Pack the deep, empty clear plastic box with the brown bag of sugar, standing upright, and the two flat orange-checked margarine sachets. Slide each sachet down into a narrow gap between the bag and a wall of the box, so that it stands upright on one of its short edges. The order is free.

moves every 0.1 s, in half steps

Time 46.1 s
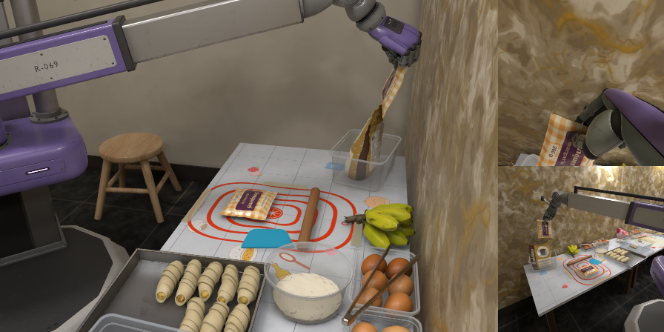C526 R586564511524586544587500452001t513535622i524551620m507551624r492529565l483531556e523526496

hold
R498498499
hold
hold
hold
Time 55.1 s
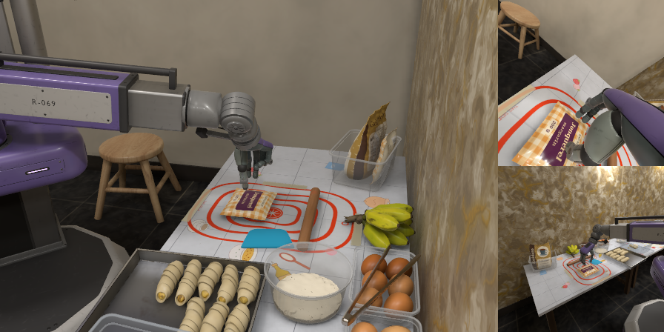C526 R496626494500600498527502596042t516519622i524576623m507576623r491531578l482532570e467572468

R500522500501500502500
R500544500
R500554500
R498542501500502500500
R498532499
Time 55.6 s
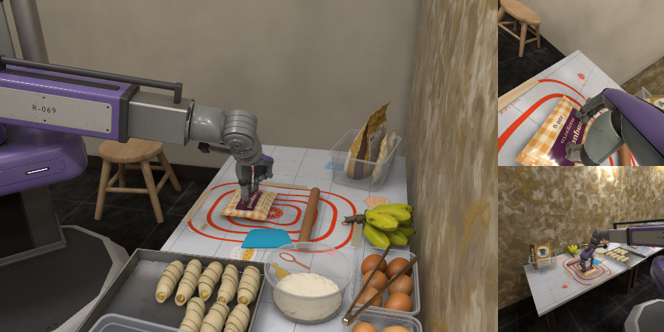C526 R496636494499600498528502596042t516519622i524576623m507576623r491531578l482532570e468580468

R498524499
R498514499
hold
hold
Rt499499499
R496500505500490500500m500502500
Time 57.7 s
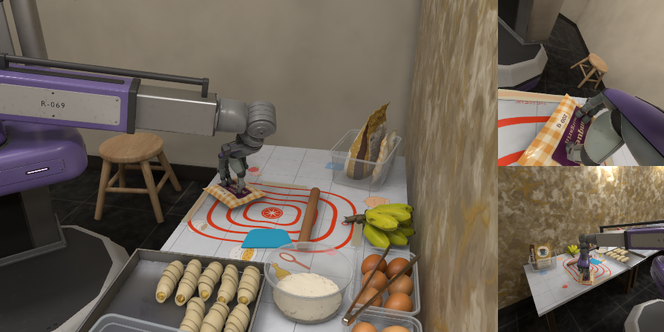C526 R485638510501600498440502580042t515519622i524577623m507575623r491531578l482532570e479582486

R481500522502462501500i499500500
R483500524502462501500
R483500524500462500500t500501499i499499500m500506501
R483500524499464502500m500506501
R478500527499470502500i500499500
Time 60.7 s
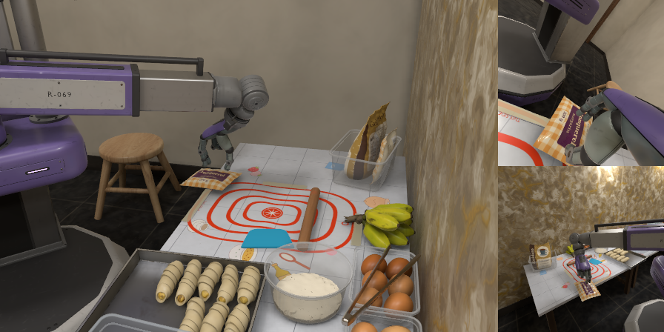C526 R475630524501600499414502551049t515516622i524580623m506580623r491531578l482532570e476576507

R495498503t500498500i500499501m500499500
R472500517495498490500t500499500
R446502534489496480500t500504499i499496500m500497499r500500498l501500499
R431506545486496475500t500501500i500503500m500499500r499500500l500501501
R431508545488496478500t500502500i500502500m500499500r499500500
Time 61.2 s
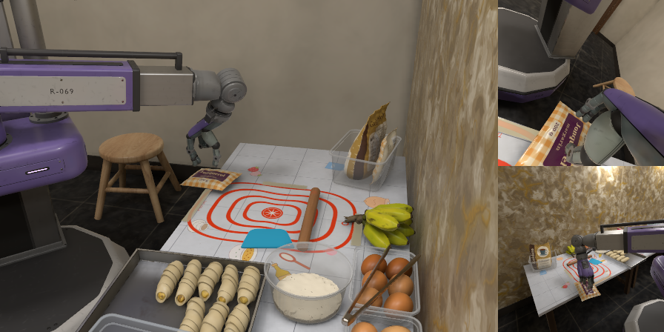C526 R465631531514599492414516549047t515517622i524579623m506578623r491531578l482532570e463574514

R436514542490496478500i500499500r500500501
R443520538488496478500i500495500r501500499l501500500
R456524529484498470500t500499500i500504500r501500500l501500500
R472526517480498461500i500503500m500501500
R485526508479500457500t500500499i500500499
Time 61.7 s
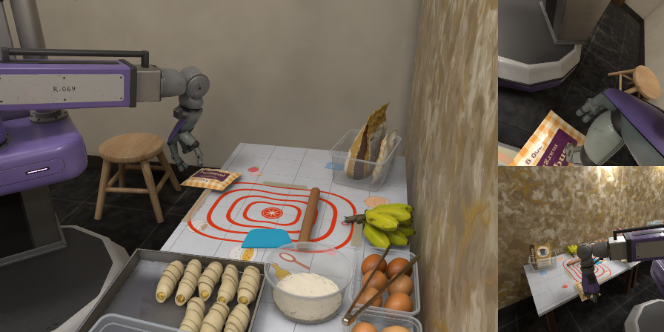C526 R456637537539590479421544542049t515516622i524581623m506578623r492532578l482532570e441575525

R493526502479500457500t500503499i500496499m500499499r500499499
R502522499484500468500t500502500i500498500m500499500
R508516494491500481500t500499500i500501500m500501500
R513512491495500488500t500493500i500506500m500506500
R513510491495500490500t500496500i500502500m500503500
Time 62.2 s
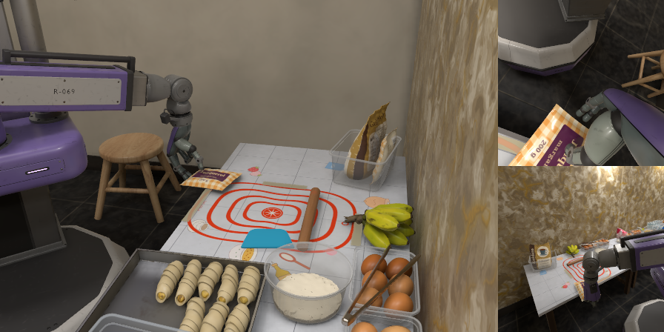C526 R458641536556577470433564537052t515515622i524581623m506581623r492531578l482532570e430579530

R515510492495500488500t500496500i500503500m500503500
R515508492493500488500t500500501i500498500m500498500
R513506491494498486500t500501500i500499500m500499500
R513502491493498488500t500506500i500496500m500497500r500500497l501500499
R511500491495500490500t500502500i500498500r499500500l500500501
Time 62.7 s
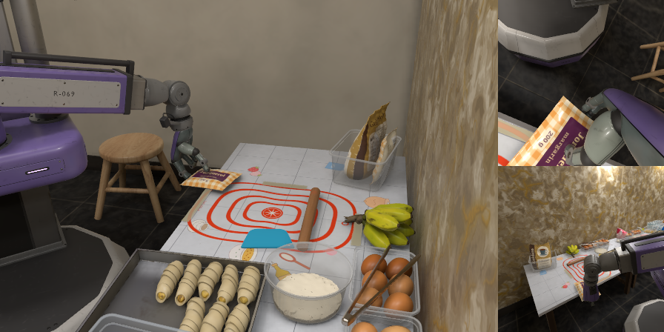C526 R462643534564569466439573532049t515516622i524579623m506580623r492531577l482532570e429582530

R510498493t500503500i500495500m500495500l500500501
R507498496m500495500r500500501
Rt500502500i500495500
R501496498501500502500t500502500i500495500m500496500
R499496498503500503500t500504500i500495500m500496500
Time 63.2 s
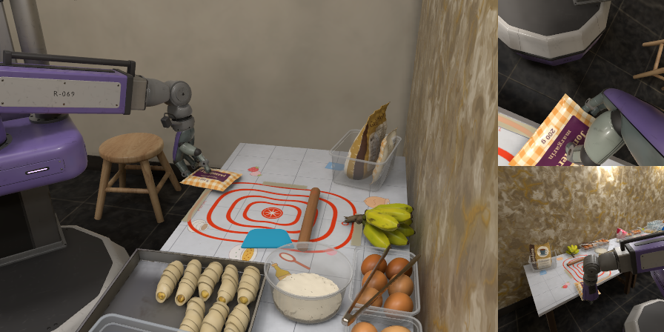C526 R463642533564568465440573532040t515518622i524574623m506574623r492531578l482532571e429582530

R498496499503500505500t500503500i500495500m500496500
R498496499503500505500t500504500i500494500m500496500
R500496500503500505500t500504500m500496500
R498496499503500505500t500505500i500494500m500496500
Rt500505500i500493500m500496500
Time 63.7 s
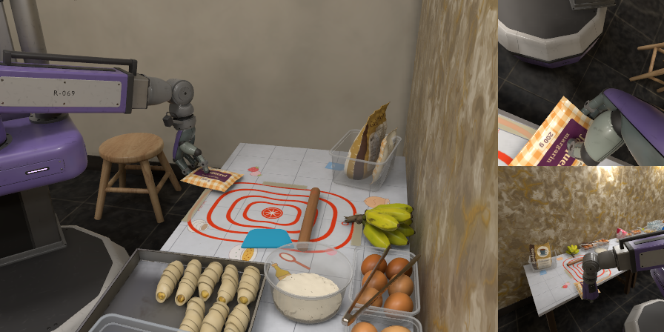C526 R462642534561572467437570534028t515524622i524568623m506567623r492531578l482532571e431581529

Rt500505500i500493499m500496500
R501498498t500505500i500492499m500496500
Rt500505500m500496500
Rt500506499m500496500
Rt500507499i499495499m500495500
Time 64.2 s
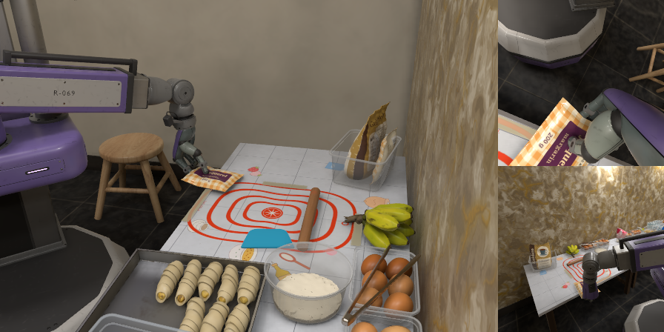C526 R462642534561572467437570534019t515528623i524561623m506562623r492531578l482532571e431581529

Rt500508499i499494499m500495500
Rm500495500
Rt500502499i500495499m500494500
Rt500502499i500495499m500493499
Ri500495499m500493499
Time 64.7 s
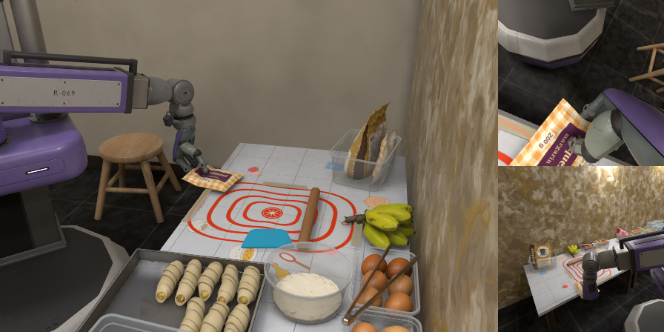C526 R462642534561572467437570534013t515527623i524555621m506556624r492531578l482532571e431581529

Ri499494498m500492499
Ri499494498m500493499
Rt500506499
Rt501511497i499497499m499496497r500500499l501500499
Rt501517495i498495498m499494496r500499496l501500497
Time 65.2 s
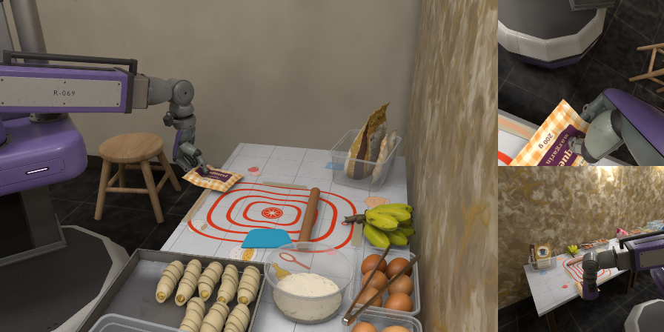C526 R462642534561572467437570534009t515528623i524552620m506552624r492531578l482532570e431581529

Rt502519495i498494498m499492496l502499496
Rr500499496l502499496
Rr500499496l502499496
Rt501515495i498494498r500499496l501499496
Rt501515495i498494498m499492497r500499496l501499496
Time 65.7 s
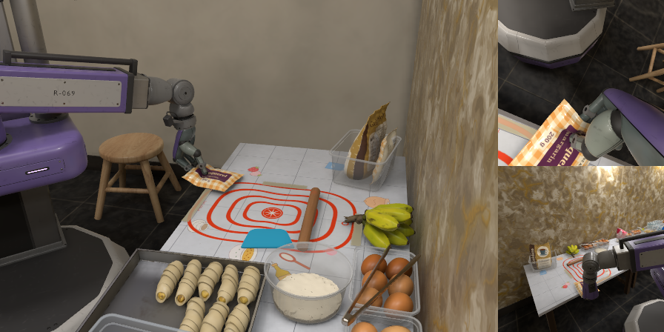C526 R463642534561572467437570534003t515533622i523550620m507551623r492529572l483530563e431581529

Rr500499496l501499496
Rr500499496l501500497
Rt502515495m499493496r500499496
Ri499495498r500499496l500501498
Rr500500496
R503482497501500502500l500501499
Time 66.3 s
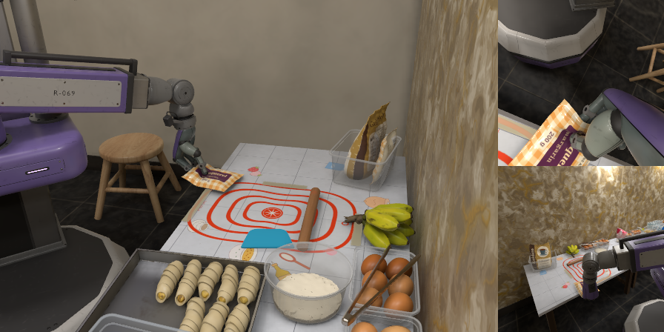C526 R463642534561572467437570534002t514533622i524550620m507550623r492528566l483531558e431581529

R508460494505500506500r500500497l500501499
R513442491506502508500t502515495
R515436492507504510500r500500497
R517430490508508515500t502515495m498493497
R522420490511514520500
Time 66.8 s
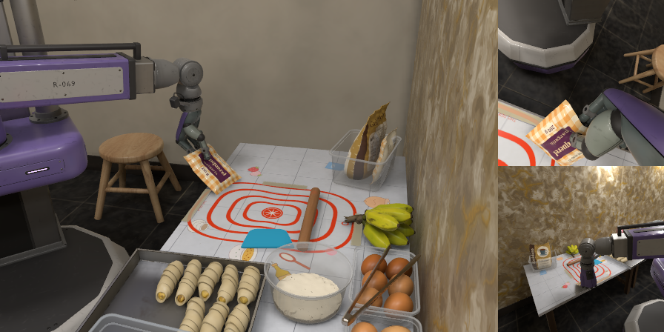C526 R466627532553579469432561540001t515534622i524549620m506549623r492528564l483531556e437570526

R527414487514522523500
R531410486518528526500i498495498r499501499
R538420490518534524500
R545436496517540520500
R563456504518550511500
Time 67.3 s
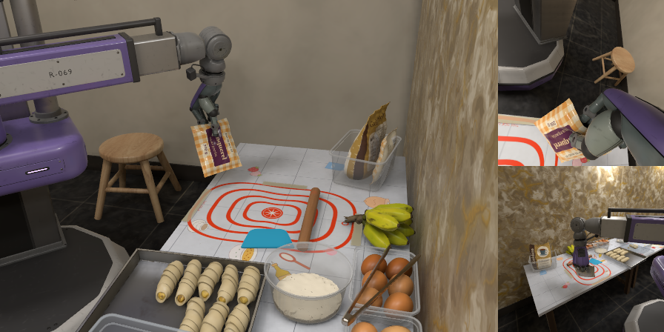C526 R474609530528592471437540566000t515533623i523549619m506549623r492529564l483531556e455554519

R582470513520558502500
R595476517523562494500
R593478516525564493500
R578478510523562500500
R560478503521558508500
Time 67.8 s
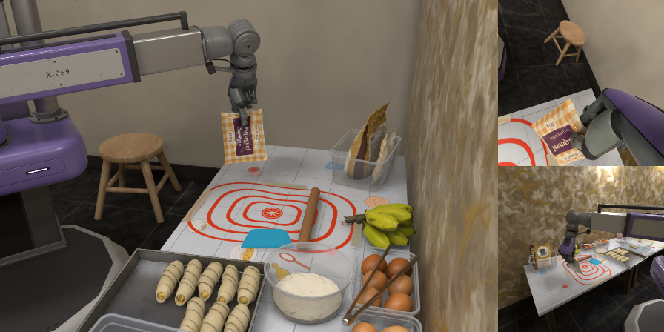C526 R494604534514597478480525595001t515533623i523549619m506549623r492529564l483531556e471550512

R541480495517554513500
R529482494514552517500
R535482495515552513500
R548480501516556503500
R557478504516558496500
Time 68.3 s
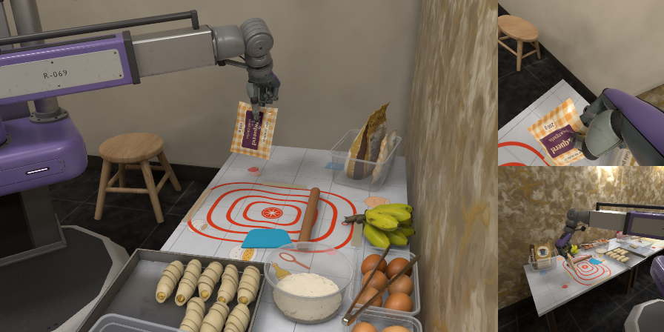C526 R504600534497599489524512596001t514533623i523549619m506549623r492529564l483531556e478549505

R559478506516558494500
R561478505517558492500
R561480505515558490500
R559478506514560487500
R558478508513560485500
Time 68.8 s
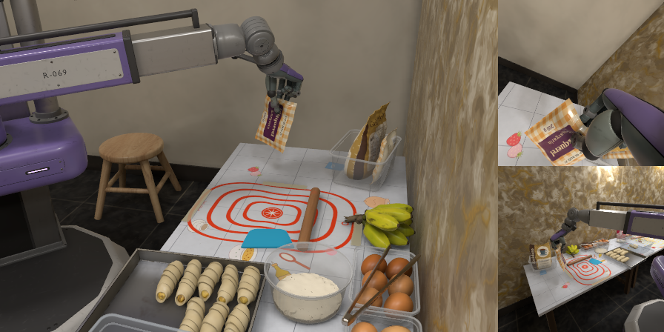C526 R519595536501600503568497574001t513533622i523549619m506549623r492529564l483531556e479548504

R556478508511560484500
R558480508509558484500
R556480508507558483500
R558478508506560481500
R557478510504560480500t504515495
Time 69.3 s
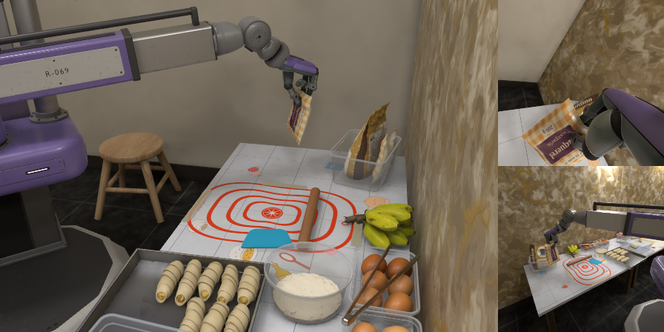C526 R534591538516599506594483531001t513533622i523549619m506550623r492529564l483531556e477548513

R557478510504558480500
R557480510501560482500
R557478512499560481500
R559478513497560480500
R559478513495560480500
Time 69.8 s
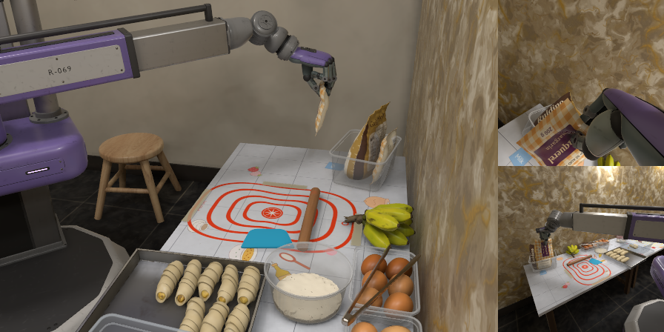C526 R549586540530595496594470483001t512534622i523549619m506550624r492529564l483531556e483548530

R561480513493560481500
R558480515490558483500
R541484510491542487500
R517490505
hold
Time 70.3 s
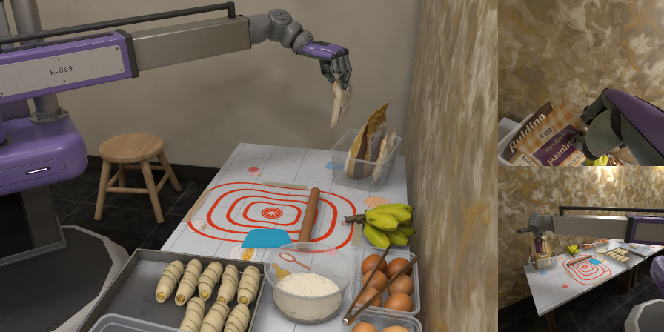C526 R559583542536591481579459455001t512534622i523549619m506550624r492529564l483531556e495550548

hold
R500496500500500500500
hold
hold
R498498499
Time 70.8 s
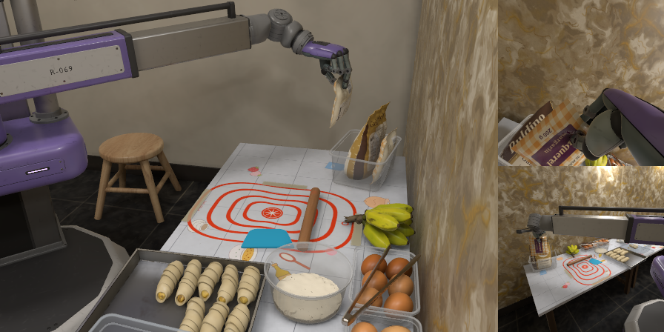C526 R559583542536591480579459455001t512534622i523549619m506550624r492529564l483531556e495550549

hold
hold
hold
R519502491495494503500
R537508486490486505500
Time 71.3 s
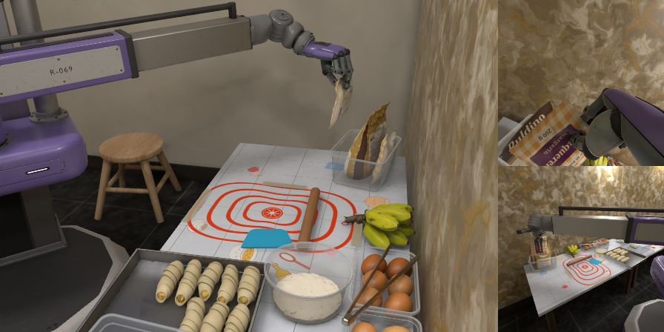C526 R561584541535591479581459458001t512534622i523549619m506550624r492529564l483531556e496550548

R545516482490484505500
R533522487491486504500
R519538493
R505552497498496501500
R496558501
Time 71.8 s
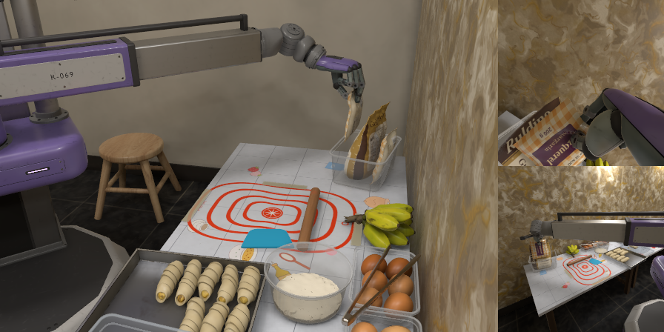C526 R567594539534591477585460467001t513534622i523549619m506550624r492529564l483531556e502557545

R494554500
R493550502
R495546503
R495544503
R493542502
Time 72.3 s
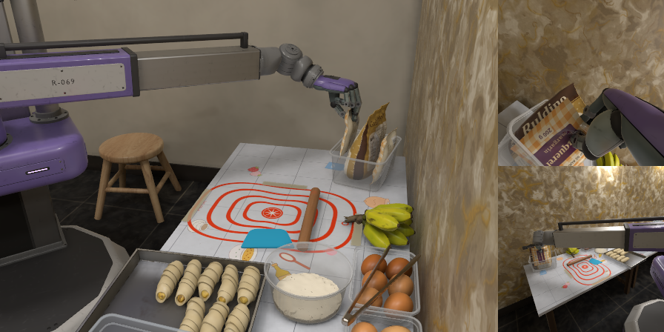C526 R566606540534591477585460467001t513534622i523549619m506550624r492529564l483531556e501568545

R494542500
R494540500
R498524501
R498510501
hold
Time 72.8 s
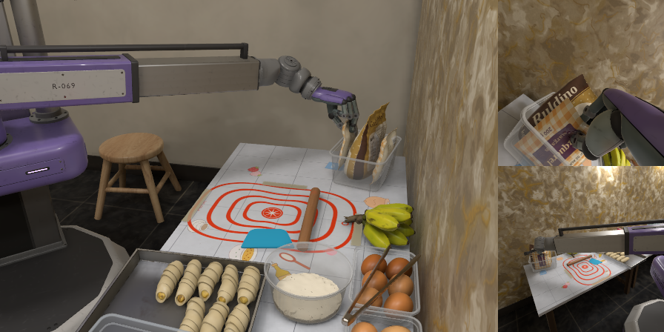C526 R565613540534591477585460467001t513534622i523549619m506550624r492529564l483531556e500575546

hold
hold
hold
hold
R501496498
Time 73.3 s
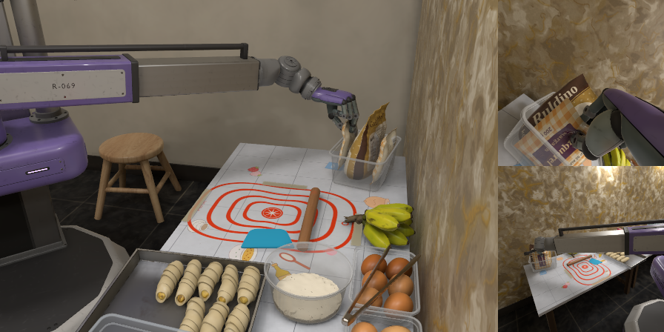C526 R565613540534591477585460467001t513534622i523549619m506550624r492529564l483531556e500575546

hold
hold
hold
R498498499
R498504499
R498508499
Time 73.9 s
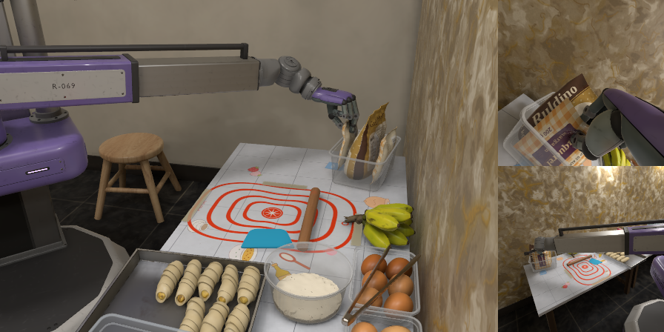C526 R565614540534591477585460467001t513534622i523549619m506550624r492529564l483531556e500576546

R498510499
R498508499501500498500
R498510499
R498510499
R500512500
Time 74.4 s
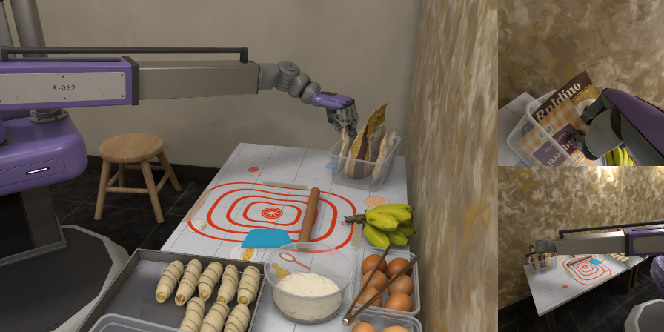C526 R565616540535591477585459467001t513534622i523549619m506550624r492529564l483531556e500578546

R500512500
R498512499
R498512499
R501496498
R501492498
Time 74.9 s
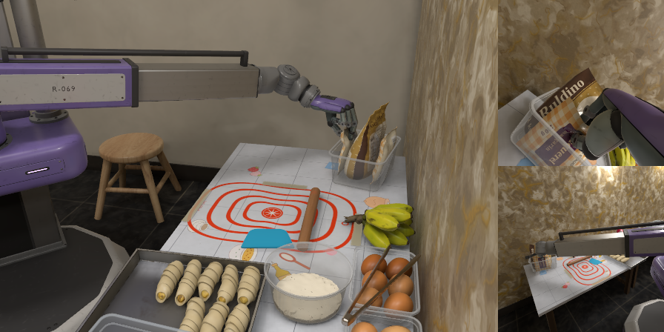C526 R565618540535591477585459467001t513534622i523549619m506550623r492529564l483531556e500580546

hold
hold
hold
hold
Rr500500499
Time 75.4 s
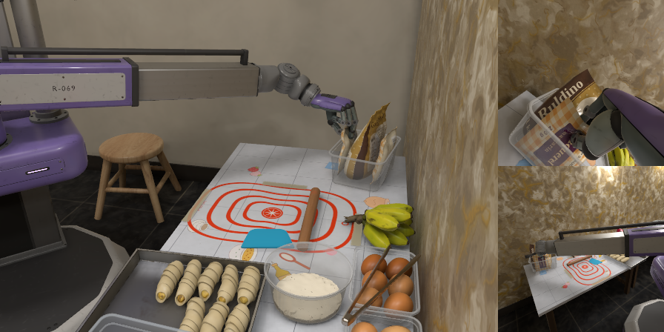C526 R565618540535591477585459467001t513534622i523549619m506550623r492529564l483531556e500580546

Rt503508497i501502501m500501499r500500503l501499504
Rt502497499i502515503m501514500r500499506l501499507
Rt502490499i501518503m501524501r499502508l500501509
Rt501488500i500517502m500520499r499501506l499501507
Ri499512500m500510499r500501505
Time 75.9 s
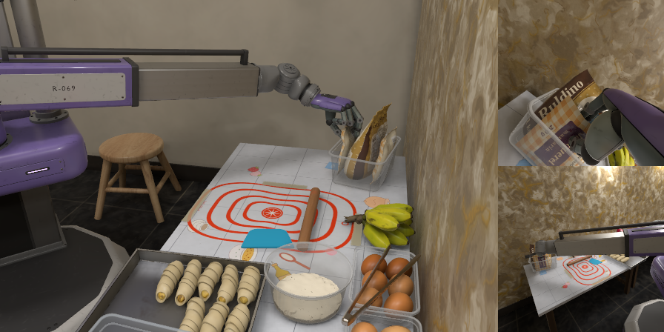C526 R565618540535591477585459467027t515526622i524566623m507570624r491530573l483531564e500580546

Rt500496501i499506500r500501503
Rt500497501r500501503l500501502
Rt500497501r500501503l500501505
Rt500496500r500501502
hold
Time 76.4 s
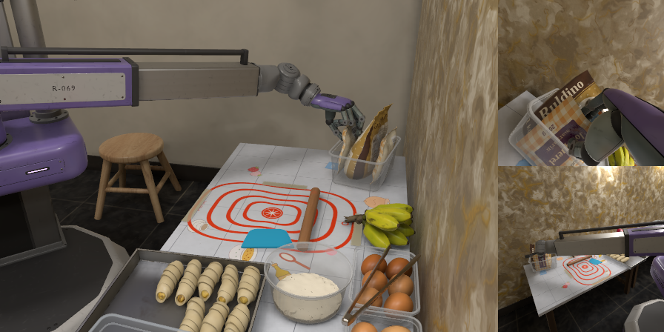C526 R565618540535591477585459467032t515525622i523572623m507572623r492531578l482532570e500579546

hold
Rt500495501
hold
hold
Rt500495501
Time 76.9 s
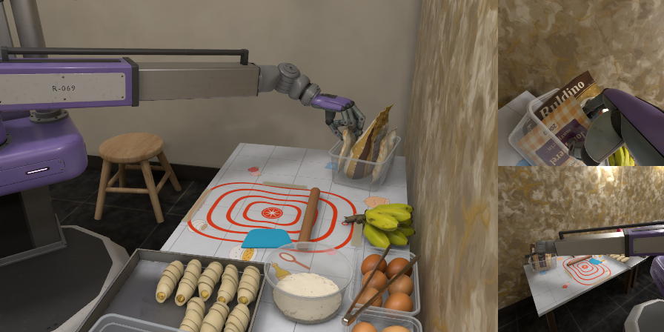C526 R565618540535591477585459467033t515525621i523572623m507572623r492532579l482532571e500579546

R499490498t500494501
R499470498
R500452500
R500440500t500501500
R500436500t500503500
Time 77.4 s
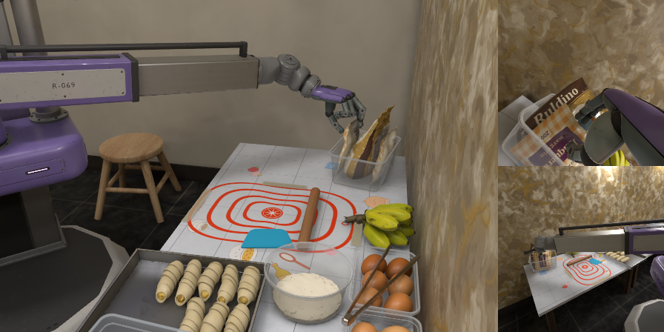C526 R565610540535591477585459467038t515519622i523572623m507572623r492532579l482532571e500573546

R499430498t500504500
R499422498t500502500
R497416497
R490416497t500499500i500502500m500502500
R479422494
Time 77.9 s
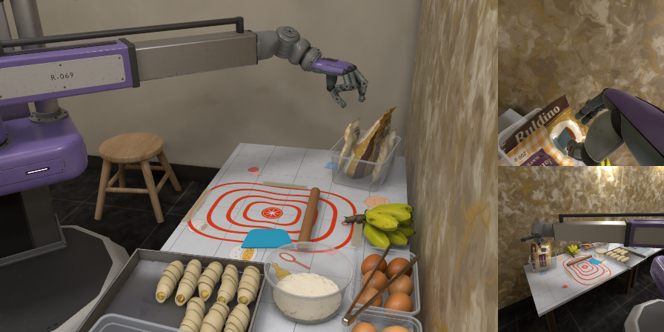C526 R564592540535591477585459467035t515522622i523573623m507573623r492532579l482532571e499557545

R469432491t500498500
R460436488t500497500i500503500m500503500
R456440487t500498500i500501500m500501500
R456442487t500496500i500504500m500504500
R456442487t500499500i500501500m500501500
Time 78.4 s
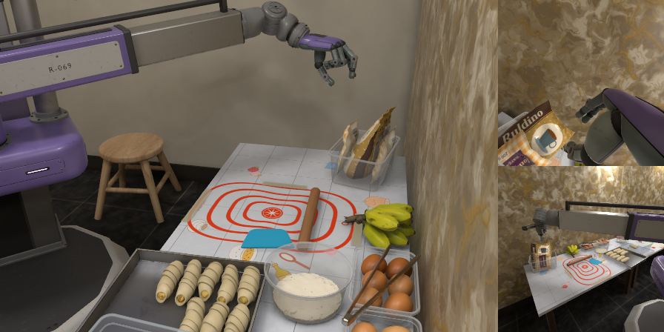C526 R555576537535591477585459467042t515519622i523576623m507576623r492532579l482532571e490544543

R454442487t500496500i500504500m500504500
R462452489t500496500i500504500m500504500
R479474494
hold
hold
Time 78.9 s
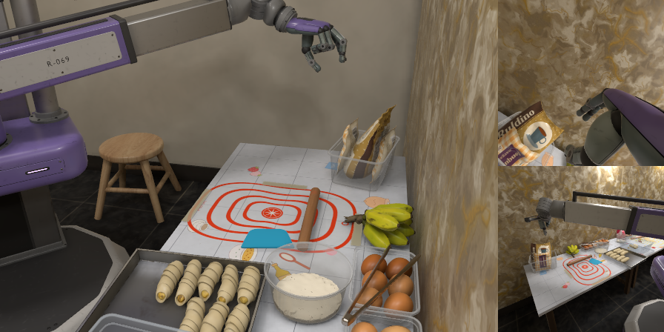C526 R548568536535591477585459467051t515515622i523581623m507581623r492532579l482532571e483536541

hold
R499498498
hold
hold
R530512490512498501500
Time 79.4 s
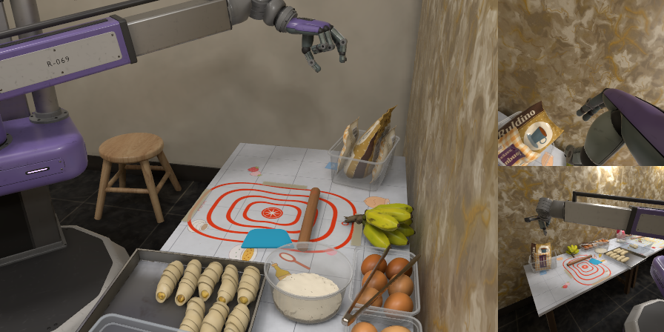C526 R548568535535591477585459467052t515515622i523581623m507581623r492532579l482532571e483536541

R562528480527498501500
R581538473535500502500
R581538473535500502500
R579538473535500502500
R579540473534500499500
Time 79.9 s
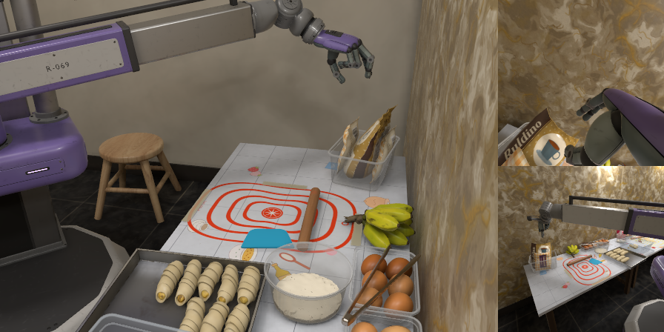C526 R565576531533594501586470459052t515514622i523581623m507581623r492532579l482532571e500540530

R576542474532502499500
R569544478525502499500
R553548482515502498500
R537550488507500498500
R521554492
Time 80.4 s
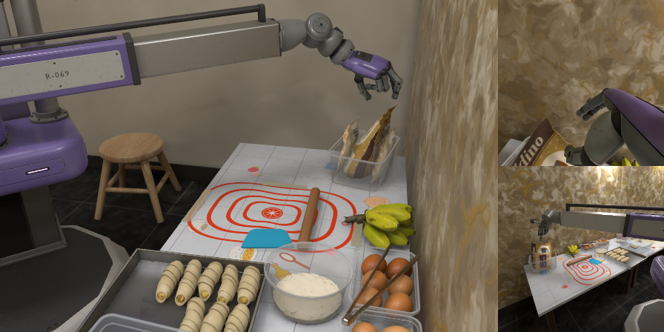C526 R581588527534593517585477453052t515514622i523581623m507581623r492532579l482532571e514550521

R510554495502500501500
R501552498
R499552498501500502500
R500552500
R500550500
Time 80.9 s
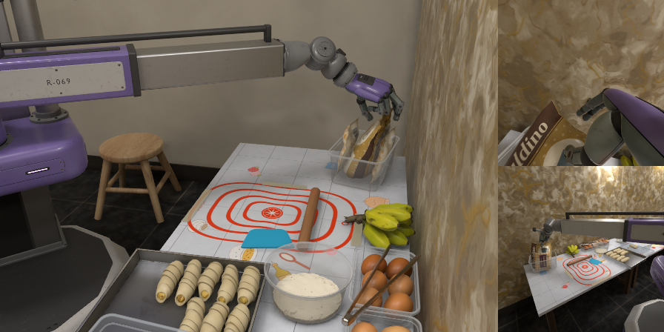C526 R582602526532593518586479453052t515514622i523581623m507581623r492532579l482532571e516561520

R500532500
hold
hold
R498498499
hold
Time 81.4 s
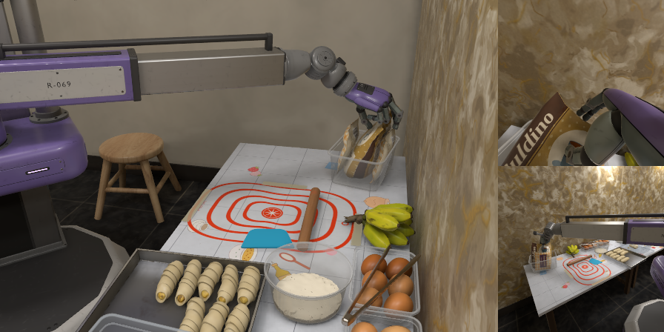C526 R582606526532593518586479453052t515514622i523581623m507581623r492532579l482532571e516565520

Rr500500499
hold
R495498503501500502500
R486496506502500507500r499499499
R478494510505500510500
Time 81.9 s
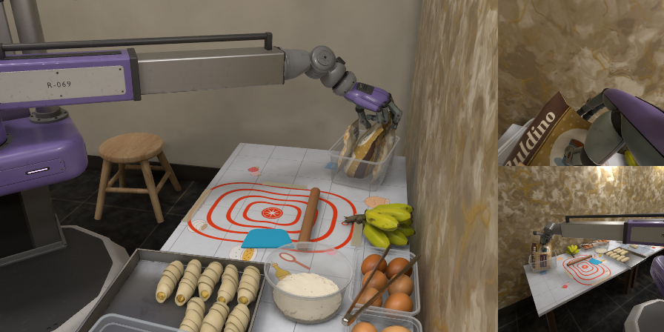C526 R581606527531593518586481453052t515514622i523581623m507581623r491532578l482532571e516564520

R473494513505500512500
R475494514505500512500r500500498
R475494514505500512500
R476494512505500512500i501499499
R475496514505500512500
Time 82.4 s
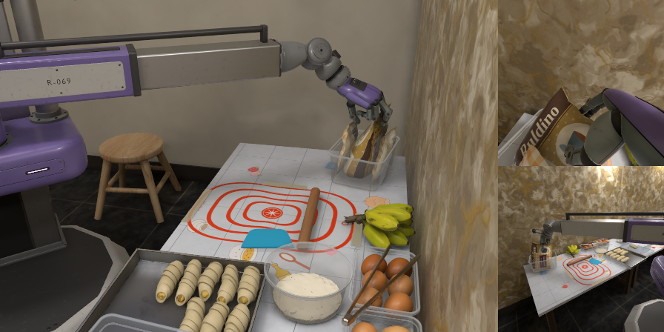C526 R575605531522595522587491452053t515514622i523581623m507582623r491531578l481532570e514560522

R475496514505500512500
R475496514507500512500m499498500
R479498508
R488500505503500505500m499497500r501499499
hold
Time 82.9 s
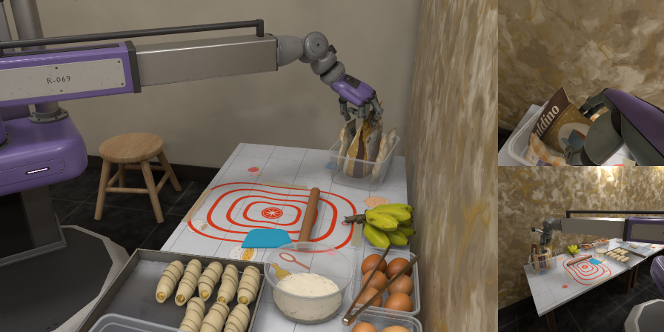C526 R570604533515596525588499452053t515514622i524582622m506583623r491531578l481532570e512557523

Ri499499501
Rm500497500r500500499
hold
Ri500498500m500496500
hold
